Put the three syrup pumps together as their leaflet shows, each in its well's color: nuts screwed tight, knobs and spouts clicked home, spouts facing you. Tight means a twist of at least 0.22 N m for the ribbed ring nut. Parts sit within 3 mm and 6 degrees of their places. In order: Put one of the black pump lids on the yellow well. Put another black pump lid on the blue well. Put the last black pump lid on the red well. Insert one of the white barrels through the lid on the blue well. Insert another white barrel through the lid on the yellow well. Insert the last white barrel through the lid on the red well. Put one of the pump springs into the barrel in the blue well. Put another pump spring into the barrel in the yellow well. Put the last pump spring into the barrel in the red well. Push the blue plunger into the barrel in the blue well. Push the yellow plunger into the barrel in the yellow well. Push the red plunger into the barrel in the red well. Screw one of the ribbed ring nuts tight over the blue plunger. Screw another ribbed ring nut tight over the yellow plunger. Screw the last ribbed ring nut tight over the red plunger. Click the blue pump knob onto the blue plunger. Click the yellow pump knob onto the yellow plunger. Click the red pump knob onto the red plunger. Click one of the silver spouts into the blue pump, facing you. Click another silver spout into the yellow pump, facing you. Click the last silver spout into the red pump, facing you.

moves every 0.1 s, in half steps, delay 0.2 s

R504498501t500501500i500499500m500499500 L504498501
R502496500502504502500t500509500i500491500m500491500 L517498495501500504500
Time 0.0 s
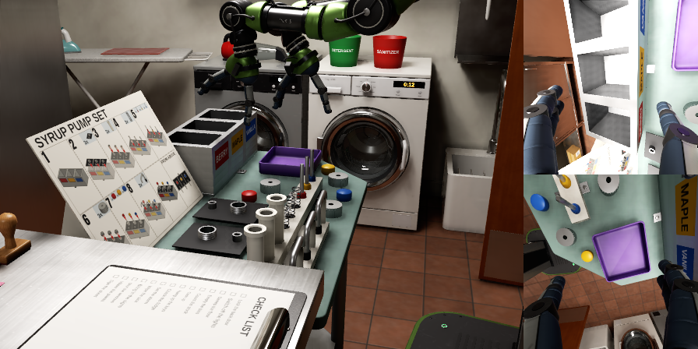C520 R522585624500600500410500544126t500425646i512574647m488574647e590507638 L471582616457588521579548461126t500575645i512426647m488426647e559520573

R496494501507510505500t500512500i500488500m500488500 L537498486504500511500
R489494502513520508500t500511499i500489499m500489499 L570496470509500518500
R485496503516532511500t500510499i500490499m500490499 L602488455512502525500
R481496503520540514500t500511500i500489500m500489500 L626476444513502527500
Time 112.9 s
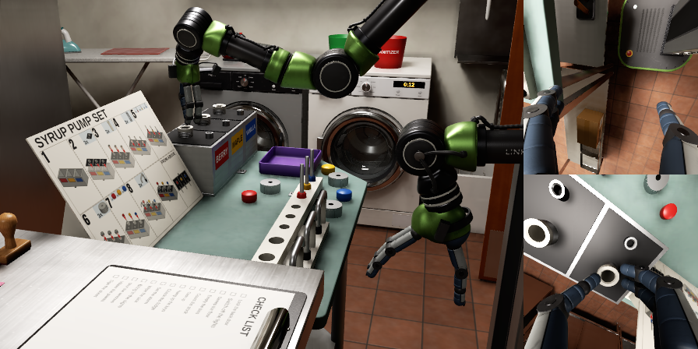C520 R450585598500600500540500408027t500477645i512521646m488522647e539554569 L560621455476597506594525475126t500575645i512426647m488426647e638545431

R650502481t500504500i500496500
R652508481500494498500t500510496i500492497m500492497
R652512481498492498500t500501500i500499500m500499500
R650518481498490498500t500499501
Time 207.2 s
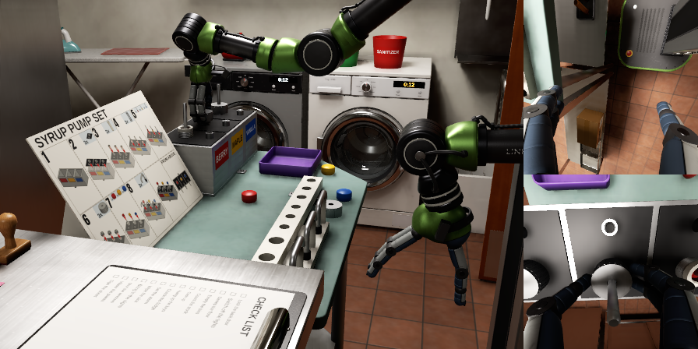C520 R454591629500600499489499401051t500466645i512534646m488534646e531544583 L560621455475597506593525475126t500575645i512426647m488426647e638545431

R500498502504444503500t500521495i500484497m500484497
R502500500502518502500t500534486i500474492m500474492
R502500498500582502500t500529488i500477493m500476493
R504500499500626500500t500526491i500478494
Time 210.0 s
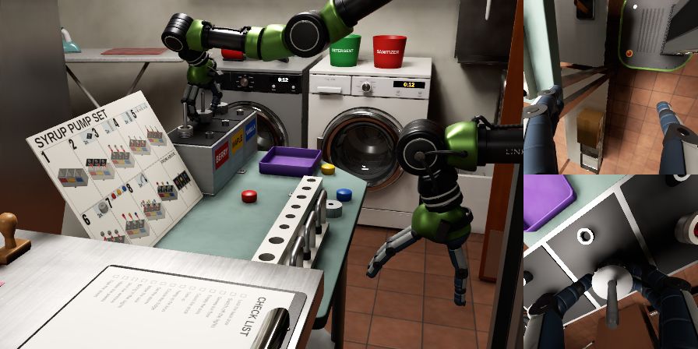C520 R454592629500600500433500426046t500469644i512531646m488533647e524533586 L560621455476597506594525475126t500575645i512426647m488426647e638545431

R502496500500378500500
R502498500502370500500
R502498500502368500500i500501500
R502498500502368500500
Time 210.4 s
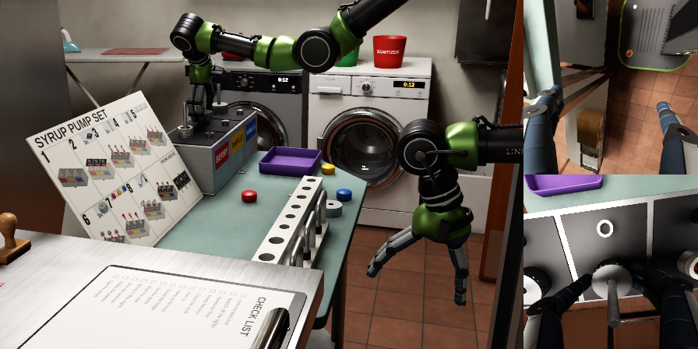C520 R454591629500600499478499402050t500467644i512533646m488534646e530542584 L560621455475597506593525475126t500575645i512426647m488426647e638545431

R502496500502376500500t500498501i500496500m500496500
R502498500504408503500t500504500
R502498500502454502500t500521495i500484497m500484497
R502500500502516502500t500538485i500472491m500472491
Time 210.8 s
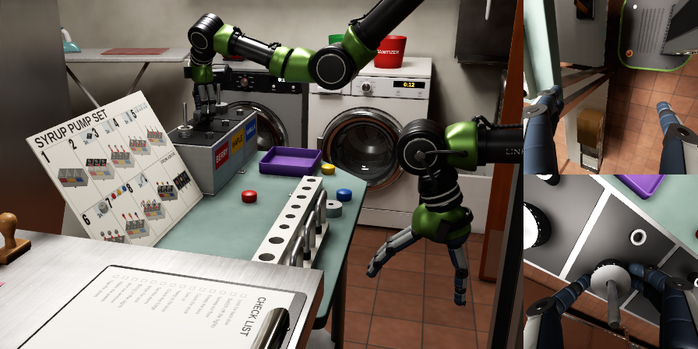C520 R454591629501600499545499411050t500465645i512532646m488533647e539552582 L560621455476597506593525475126t500575645i512426647m488426647e638545431

R502500498500570500500i500473491m500471491
R502500498500606500500t500531488i500475492m500473492
R502498498500624500500t500526491i500479494m500478494
R504498499502630500500t500523493i500482495m500481495
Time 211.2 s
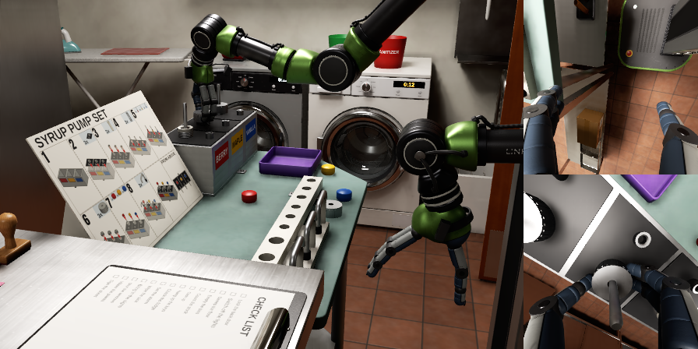C520 R454592629500600499539499408042t500471644i512529646m488531646e541553582 L560621455475597506593525475126t500575645i512426647m488426647e638545431

R502498498502632498500t500520495i500483496
R502498498502634498500t500519495i500484496m500482496
R504498501502628498500t500518495i500485496m500483496
R504498501502594498500i500486497m500484497
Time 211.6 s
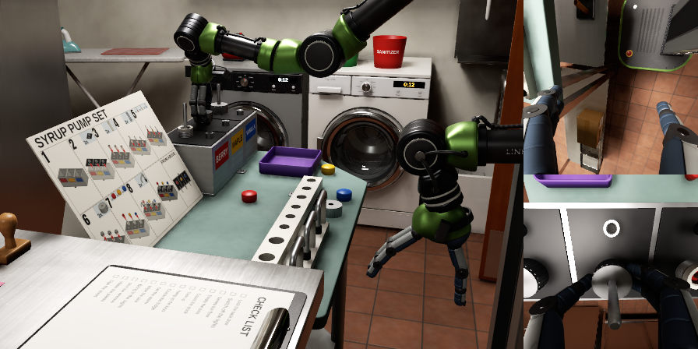C520 R454592629500600499473499404043t500470644i512529646m488531646e532544583 L560621455475597506593525475126t500575645i512426647m488426647e638545431

R506498501502556498500t500517496m500485497
hold
Ri500486497
Rt500516496
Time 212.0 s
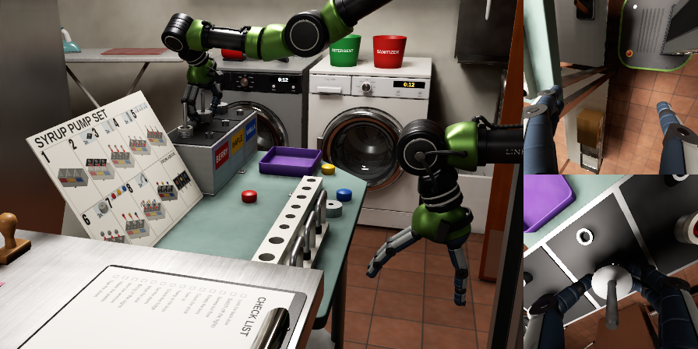C520 R454592629499600500432500427043t500470644i512529646m488531646e524533586 L560621455476597506594525475126t500575645i512426647m488426647e638545431

hold
Rt500514497i500488497m500487497
R502498500t500506499i500495499m500494499
Rt500499500i500501500m500501500
R502498500500468500500t500498500i500502500m500502500
R500498500500422500500t500497500i500502500m500502500
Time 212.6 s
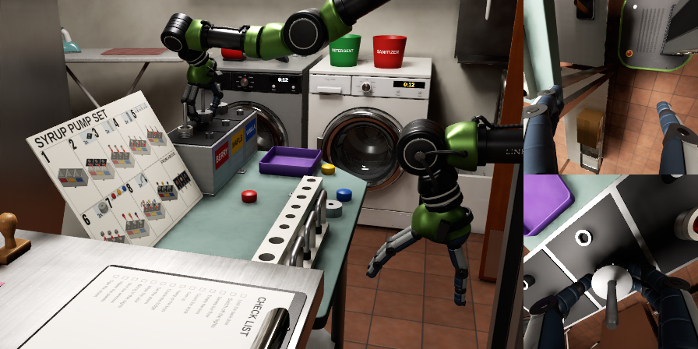C520 R454592629500600500430500429044t500469645i512530646m488532647e523532586 L560621455476597506593525475126t500575645i512426647m488426647e638545431

R500498500500380500500i500502500m500502500
R502498500502358500500
R502496500502348500500t500499500m500501500
R504496501502346500500
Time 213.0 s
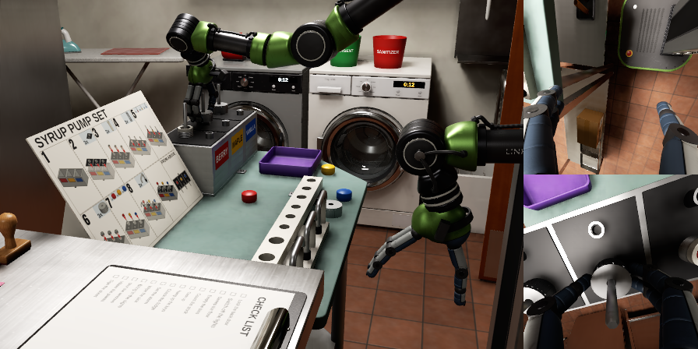C520 R454592629500600499463499407050t500466645i512533646m488534647e527539585 L560621455476597506593525475126t500575645i512426647m488426647e638545431

R502496500502344500500
R502498500504346503500t500499501i500499500m500498500
R500498500504378503500i500496500m500495500
R500498502504424503500t500501500i500499500m500499500
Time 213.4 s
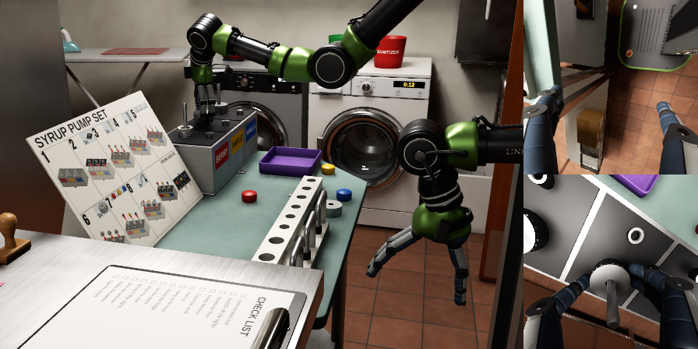C520 R454592629501600498543498410052t500465645i512533646m488535647e539551582 L560621455475597506593525475126t500575645i512426647m488426647e638545431

R502498500502496502500t500517497i500489498m500489498
R504498501500564502500t500501500i500499500m500499500
R504500499500616500500t500505499i500495499m500495499
R504500501500642500500t500520494i500484496m500484496
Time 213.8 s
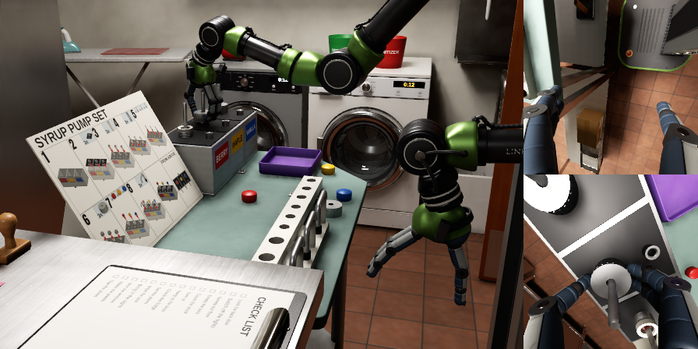C520 R454592629500600500573500431045t500468645i512530646m488531646e544555583 L560621455475597506593525475126t500575645i512426647m488426647e638545431

R502498500502652500500t500534487i500475492m500474492
R502498500502656500500t500532488i500477493m500477493
R502496500504656499500t500528490i500479494m500478494
R504496501504656499500t500523493i500482495m500482495
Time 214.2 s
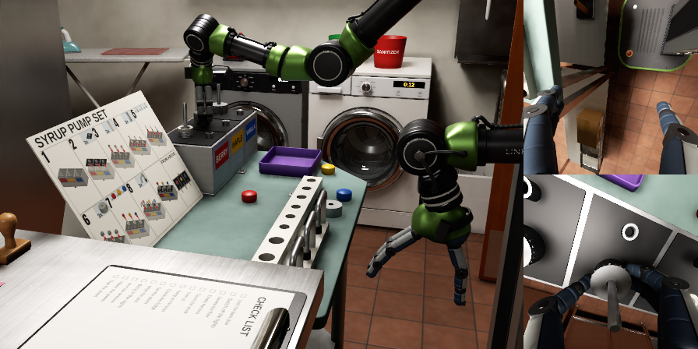C520 R454592629500600498509498400042t500469644i512528646m488529646e537550582 L560621455476597506593525475126t500575645i512426647m488426647e638545431

R504496501505624497500t500510498i500492499m500492499
R504494501t500499500i500500501m500500501
R504494501502504498500t500498500i500501500m500501500
R504496501500436500500t500498500i500502500m500502500
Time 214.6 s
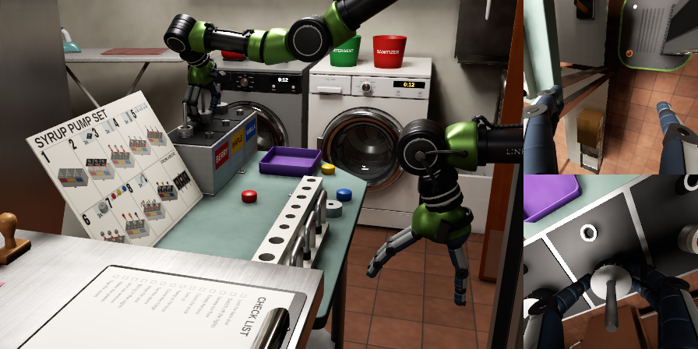C520 R454592629499600500437499422044t500468644i512529646m488530646e526536585 L560621455475597506593525475126t500575645i512426647m488426647e638545431

R502498500500384500500t500498500i500502499m500502499
R502498500500358500500
R502496500502348500500
R502496500502346500500i500501500m500502500
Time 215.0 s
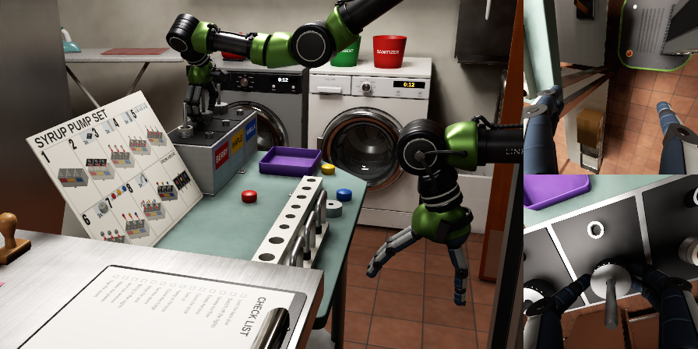C520 R454592629500600499463499407049t500465645i512532646m488532646e528539584 L560621455476597506593525475126t500575645i512426647m488426647e638545431

R502496500502344502500i500501500
R502498500502346502500t500501501i500500501m500499501
R500498502504378503500
R502498502504424503500t500516497i500488498m500488498
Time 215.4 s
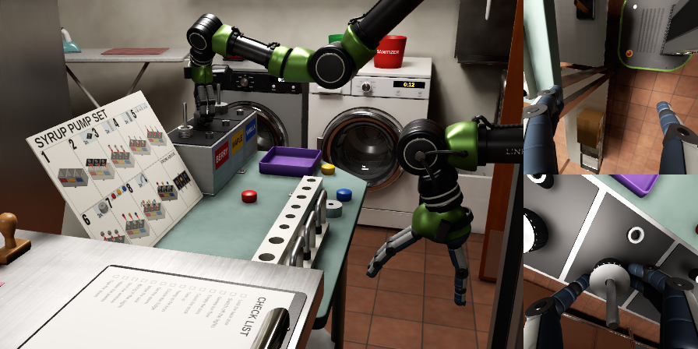C520 R454592629501600498544498410051t500465645i512532646m488534646e539551582 L560621455476597506593525475126t500575645i512426647m488426647e638545431

R502498502502496502500t500533488i500474493m500475493
R502498500500566502500t500543478i500466487m500466487
R504498501500616500500t500536484i500471490m500471490
R504498499502642500500t500529489i500476493m500476493
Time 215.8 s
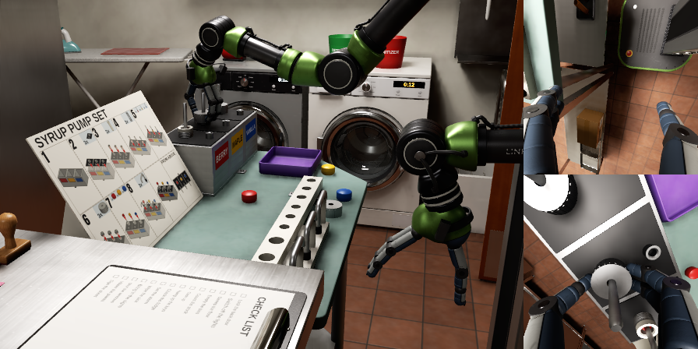C520 R454592629500600499573499431042t500470644i512529646m488530646e544555583 L560621455476597506594525475126t500575645i512426647m488426647e638545431

R504498499504652501500t500523493i500481495m500481495
R504498499504656499500t500517496i500485497m500485497
R504498499504658499500t500515496i500487497m500487497
R504498499502656498500t500514497i500488498m500488498
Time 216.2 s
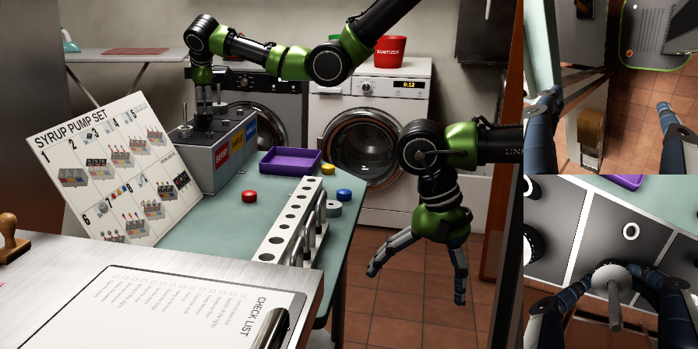C520 R454592629500600498509498400042t500470644i512529646m488530646e537550582 L560621455475597506593525475126t500575645i512426647m488426647e638545431

R506496501504624499500t500507499i500495499m500495499
R506496501503578496500t500501500i500501500m500501500
R504496501502506498500t500499500i500502500m500502500
R502496500500436498500t500497500i500502500m500502500
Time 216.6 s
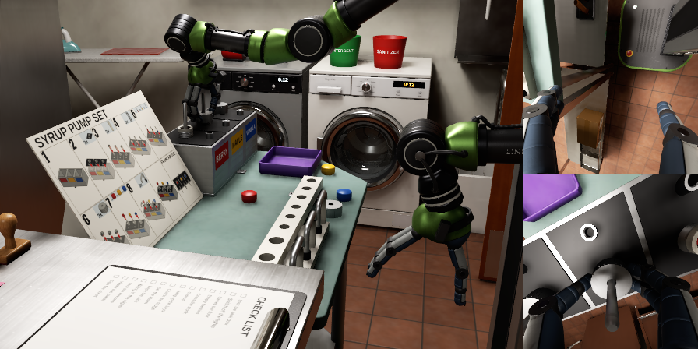C520 R454592629499600499438499422044t500469645i512530646m488530646e526536585 L560621455475597506593525475126t500575645i512426647m488426647e638545431

R502496500500384500500i500502500m500502500
R502496500500358500500i500501500
R504496501502348500500
R502498500502346500500i500501500m500501500
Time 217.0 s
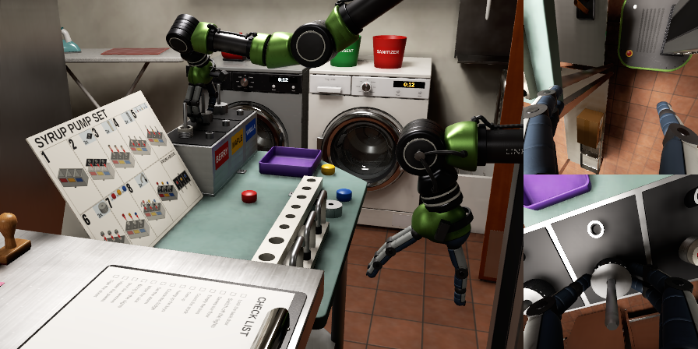C520 R454592629500600499463499407050t500466645i512533646m488533646e527539584 L560621455476597506593525475126t500575645i512426647m488426647e638545431

R502498500504344503500
R500498500504346503500t500501501i500499500m500499500
R500496502504378503500
Rt500516497i500488498m500488498
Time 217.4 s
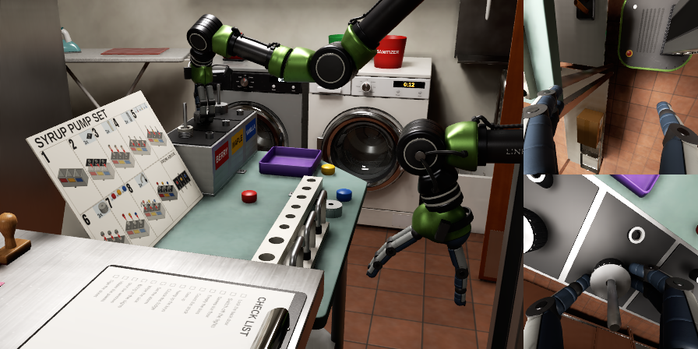C520 R454592629501600498544498410051t500465645i512533646m488534646e539551582 L560621455476597506593525475126t500575645i512426647m488426647e638545431

R502498502502496502500t500532488i500475493m500475493
R504500501500564500500t500543478i500466487m500466487
R504500499500614500500t500535484i500471490m500471490
R504498499500642500500t500529489i500476493m500476493
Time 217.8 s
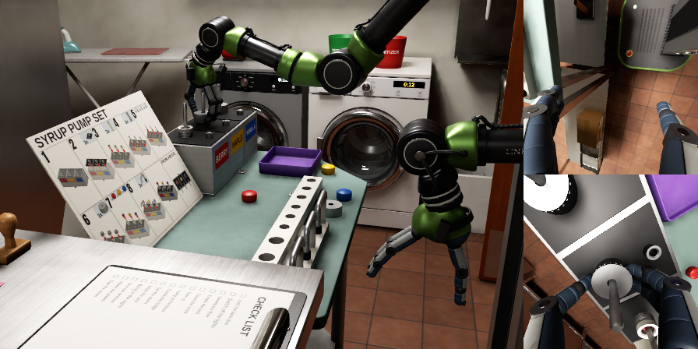C520 R454592629500600500572500431042t500470644i512530646m488530646e544555583 L560621455476597506594525475126t500575645i512426647m488426647e638545431

R504498499502654500500t500523492i500481495m500481495
R504498499504658501500t500517495i500486497m500485497
R504498499504658499500
R504498499504656499500t500516496i500487497m500486497
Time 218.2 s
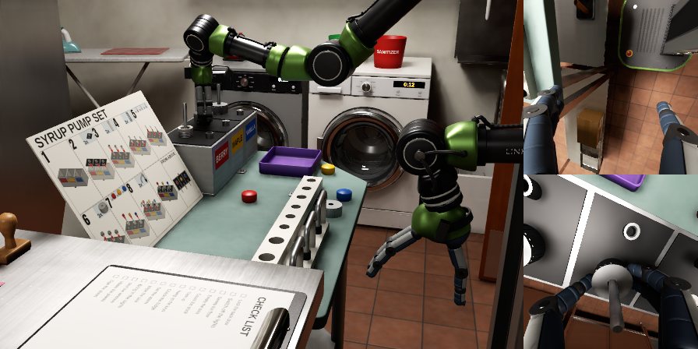C520 R454592629500600498509498400042t500470644i512530646m488530646e537550582 L560621455475597506593525475126t500575645i512426647m488426647e638545431

R504496501503626496500t500508499i500494499m500494499
Rt500501500i500501500m500501500
R504496501502506498500t500499500i500502500m500502500
R504496501502436500500t500498500i500503500m500503500
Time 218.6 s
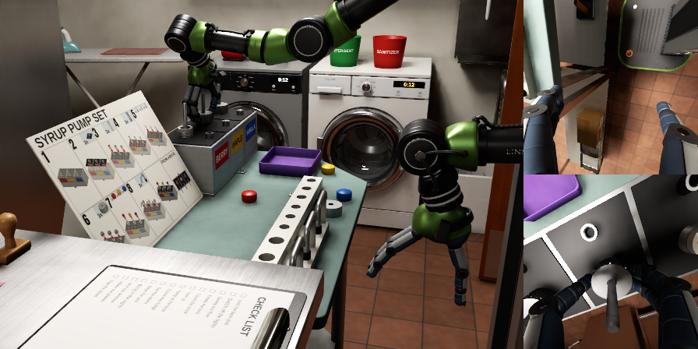C520 R454592629499600499438499422044t500469644i512530646m488531646e526536585 L560621455475597506593525475126t500575645i512426647m488426647e638545431

R502496500500386500500
R504496499500360500500i500501500m500501500
R502496500502348500500
R502498500504346501500t500500499
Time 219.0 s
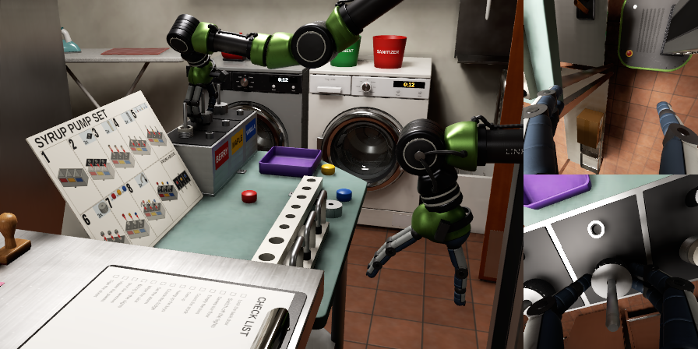C520 R454592629500600499463499407049t500467645i512533646m488533646e528539584 L560621455476597506594525475126t500575645i512426647m488426647e638545431

R502498500504344501500
R502498500504346501500t500498501i500499501m500499501
R502498500504378503500t500501501
Rt500516497i500488498m500488498
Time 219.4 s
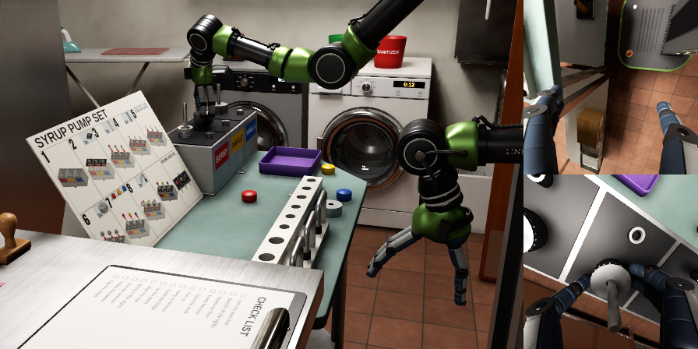C520 R454592629501600499544498410050t500466644i512533646m488534646e539551582 L560621455476597506593525475126t500575645i512426647m488426647e638545431

R502498500502496502500t500533489i500475493m500475493
R502500500500564500500t500543479i500466487m500466487
R502498500500614500500t500536484i500472490m500471490
R504498499500642500500t500529489i500477493m500476493
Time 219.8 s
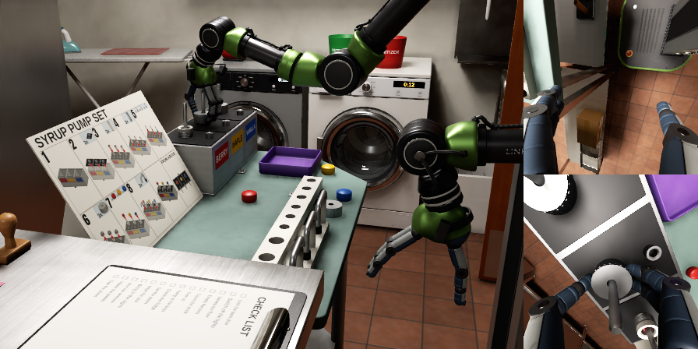C520 R454592629500600500572500431042t500470644i512529646m488530646e544555583 L560621455476597506594525475126t500575645i512426647m488426647e638545431

R504498499502654500500t500523492i500482495m500481495
R504498499502658500500t500518496i500486497m500485497
R504498499504658499500t500517496m500486497
R504498499504658499500
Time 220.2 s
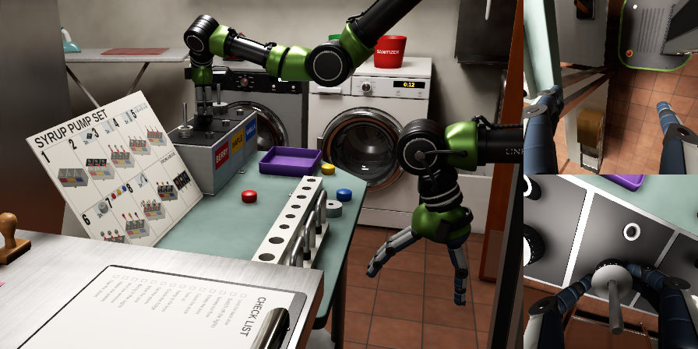C520 R454593629500600498509498400042t500470644i512529646m488530646e537550582 L560621455475597506593525475126t500575645i512426647m488426647e638545431

R504498501505626497500t500518495
R504498501503580496500
hold
hold
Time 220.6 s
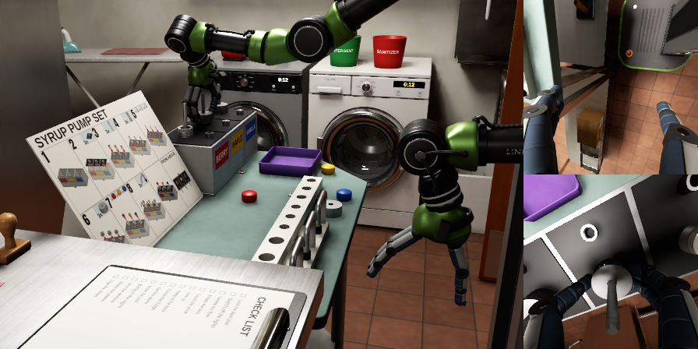C520 R454593629499600500438499422043t500470644i512530646m488530646e526536585 L560621455475597506593525475126t500575645i512426647m488426647e638545431

hold
hold
R504498501
Rt500510498i500492498m500492498
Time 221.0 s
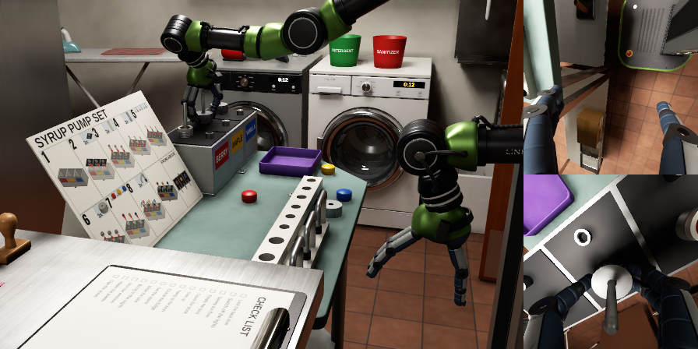C520 R454593629500600500430500429043t500470644i512530646m488530646e523532587 L560621455476597506594525475126t500575645i512426647m488426647e638545431

R504496501t500501500i500499500m500499500
R502496500500480500500t500499500i500501500m500501500
R502496500500436500500t500497500i500502500m500502500
R500498500500392500500i500502500m500502500
R502498498502362500500
R502498498502350500500t500499500
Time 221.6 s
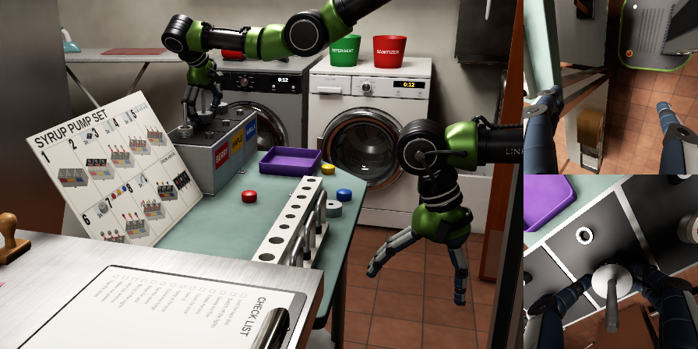C520 R454592629500600499437500422047t500468644i512532646m488533646e524534586 L560621455476597506593525475126t500575645i512426647m488426647e638545431

R502496498502346500500
R502496500502346500500
R502496500502344502500
R500498502504366503500t500500501
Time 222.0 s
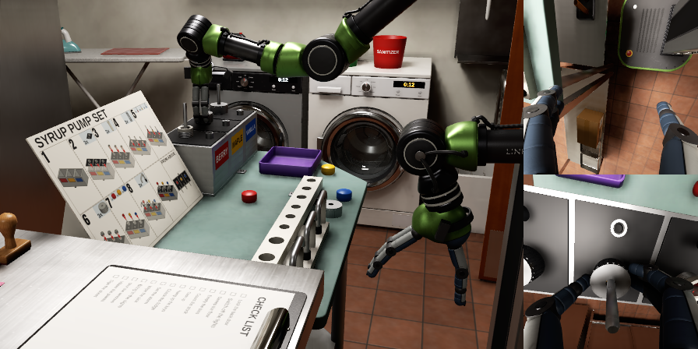C520 R454593629501600499508499400051t500465644i512533646m488534646e535548582 L560621455476597506593525475126t500575645i512426647m488426647e638545431

R500498502503410505500t500511499i500492499m500492499
R500498502502474502500t500528492i500479495m500478495
R504500501500546502500t500541480i500467488m500466488
R504500501500602500500t500537482i500469489m500470489
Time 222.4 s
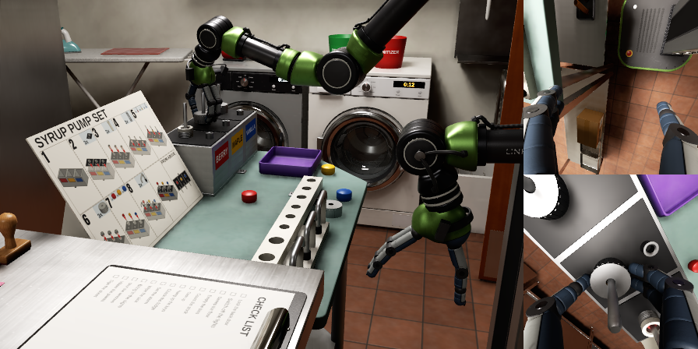C520 R454592629501600500572499431048t500467645i512532646m488532646e544555583 L560621455476597506593525475126t500575645i512426647m488426647e638545431

R504498499500636500500t500531488i500474492m500475492
R504498499502650500500t500524492i500479495m500480495
R504498499504656499500t500518495i500484496m500484496
R504498499504658499500t500517495m500485496
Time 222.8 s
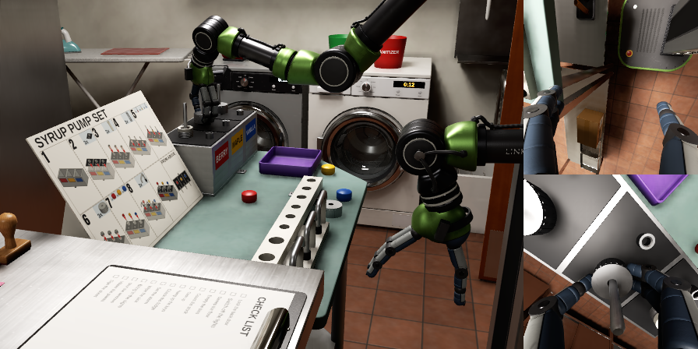C520 R454593629500600498544498410042t500471644i512530646m488530646e540552582 L560621455476597506594525475126t500575645i512426647m488426647e638545431

R504498499502658498500i500485496
R506498499502638498500t500510498i500491498m500492498
R506496501503594496500t500501500i500499500m500499500
R506496501503530496500t500499500i500502500m500502500
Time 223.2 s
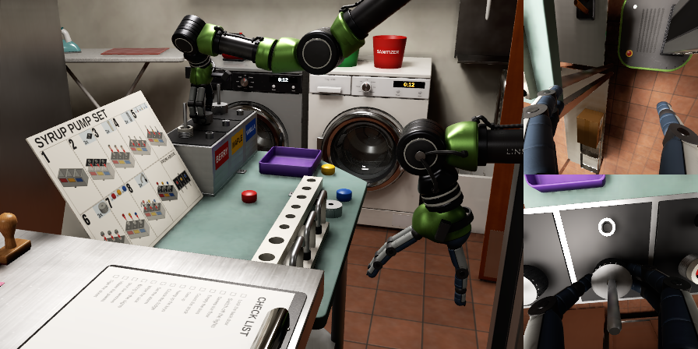C520 R454593629499600498464498407043t500470644i512530646m488530646e529541584 L560621455475597506593525475126t500575645i512426647m488426647e638545431

R504496501502456498500t500498500i500503500m500503500
R502496500500398500500t500498500
R502498500500364500500
R502496500502350500500
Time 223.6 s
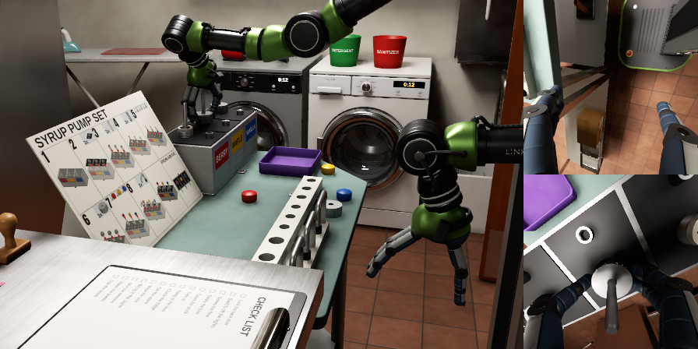C520 R454593629500600500437500422047t500468644i512532646m488532646e525534586 L560621455476597506594525475126t500575645i512426647m488426647e638545431

R502496500502346500500
R502496500504344501500
R502496500504344503500
R502498500504366503500t500499501
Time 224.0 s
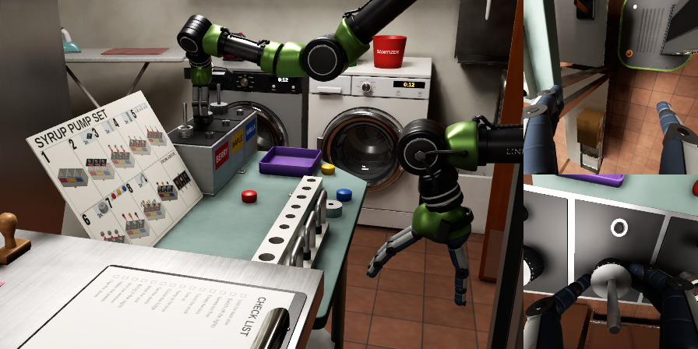C520 R454593629500600498508498400050t500466644i512533646m488533646e535548582 L560621455475597506593525475126t500575645i512426647m488426647e638545431

R502498502504410503500t500510499i500492499m500492499
R502498502502474502500t500528492i500479495m500479495
R502500500500546502500t500541481i500468489m500467489
R504500501500602500500t500537483i500471490m500470490
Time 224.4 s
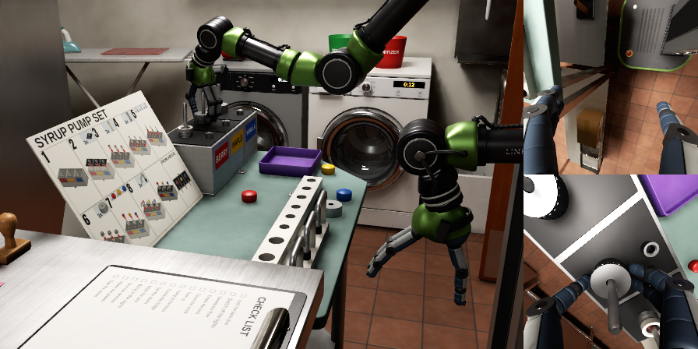C520 R454593629501600500573499431048t500467645i512532646m488532646e544555583 L560621455476597506593525475126t500575645i512426647m488426647e638545431

R504500499500636500500t500531487i500476492m500475492
R504498499502650500500t500525492i500480495m500479495
R504498499502656500500t500522494i500483496m500482496
R504498499504658499500t500521494
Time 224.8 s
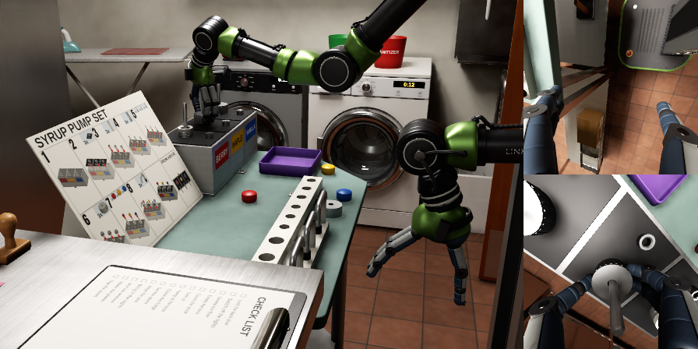C520 R454593629500600498544498410042t500471644i512529645m488530646e540552582 L560621455475597506593525475126t500575645i512426647m488426647e638545431

R504500499502660498500t500520494i500484496m500483496
R504498499505638497500t500511497i500491498m500490498
R504498501503594496500t500501500i500499500m500499500
R504496501503530496500t500499500i500501500m500501500
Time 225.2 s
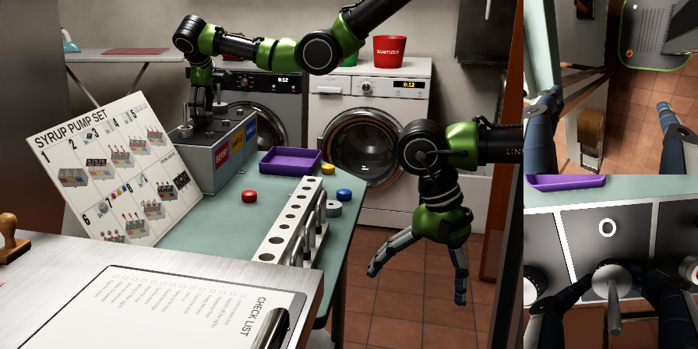C520 R454593629499600498464498407043t500470644i512530646m488530646e530541584 L560621455475597506593525475126t500575645i512426647m488426647e638545431

R504496503500456498500t500498500i500503500m500503500
R502498500500400500500
R504498501500366500500t500499500m500502500
R504496501502352500500m500501500
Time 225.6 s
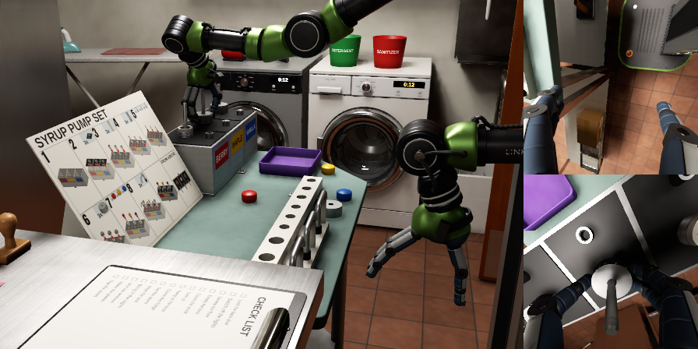C520 R454593629500600499438499422047t500467644i512532646m488532646e525534586 L560621455476597506594525475126t500575645i512426647m488426647e638545431

R502496500504346501500
R502496500504344501500
R500498500504344503500
R500498500504366503500t500499501i500501501
